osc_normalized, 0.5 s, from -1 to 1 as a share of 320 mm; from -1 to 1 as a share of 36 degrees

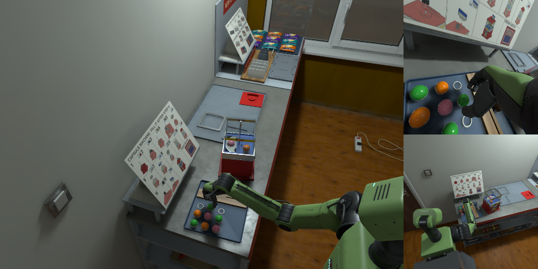R 583 -321 69, -8 12 -99, 73 -66 -14, 45, tips 15 17 124, 24 77 125, 7 77 125, -10 40 66. Base. Camera 335 426 1210, 26 -69 -67, -94 -34 -2

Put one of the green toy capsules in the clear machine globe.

[-0.005, -0.002, -0.112, 0.025, -0.016, 0.003, 0.05, 0.000, 0.000, 0.000, 0.000, 0.000, 0.000, 0.000, 0.000, 0.000, 0.000, 0.000, 0.000, 0.000, 0.000, 0.000]
